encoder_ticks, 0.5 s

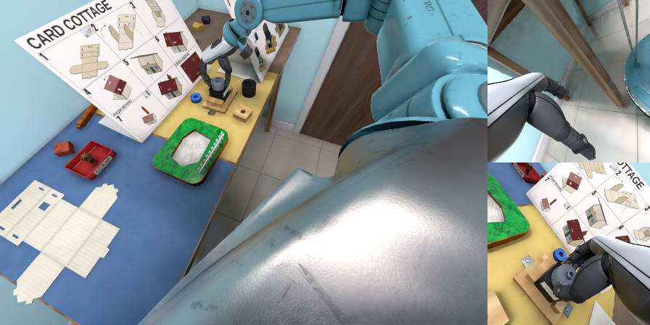R joints 112 65 -110 94 100 -41 -12, 579 -326 855, 0 0 -100, 80 59 0, 37, tips 15 22 124, 21 73 125, 4 75 125. L joints -38 56 -34 96 -96 -25 133, 108 347 507, 0 0 -100, -94 34 0, 96, tips 15 12 123, 21 -106 124, 4 -106 125. Torso joints 200. Base. Camera 161 -44 1233, 34 -32 -88, -69 -72 0
3320,2790,792,3122,3188,1581,1908,37,15,22,124,21,73,125,4,75,125,1613,2689,1656,3137,957,1763,3561,96,15,12,123,21,-106,124,4,-106,125,200,0,0,2048

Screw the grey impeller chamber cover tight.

3342,2754,769,3277,2687,1395,2813,22,17,47,117,20,56,121,4,64,122,1613,2689,1656,3137,957,1763,3561,96,15,12,123,21,-106,124,4,-106,125,200,0,0,2048
